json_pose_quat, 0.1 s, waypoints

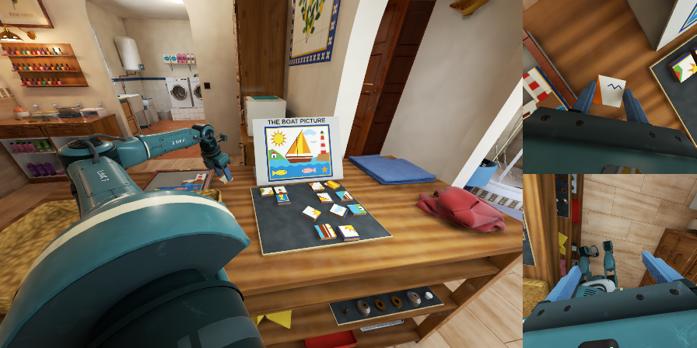R 357 -214 398, 0 0 -100, 0 -100 0, 110. L 293 692 71, 30 9 -95, 31 -95 1, 49. Base. Head 57 30. Camera 79 76 444, 47 73 -50, 84 -55 0
{"right": {"position": [0.357, -0.214, 0.398], "rotation": [0.000, -1.000, 0.000, 0.000], "gripper": 0.110}, "left": {"position": [0.293, 0.692, 0.071], "rotation": [0.022, -0.974, -0.157, -0.160], "gripper": 0.049}, "base": [0.000, 0.000, 0.000], "head": [0.994, 0.523]}

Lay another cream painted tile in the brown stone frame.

{"left": {"position": [0.227, 0.789, 0.071], "rotation": [0.063, -0.909, -0.383, -0.150], "gripper": 0.043}, "head": [0.991, 0.523]}
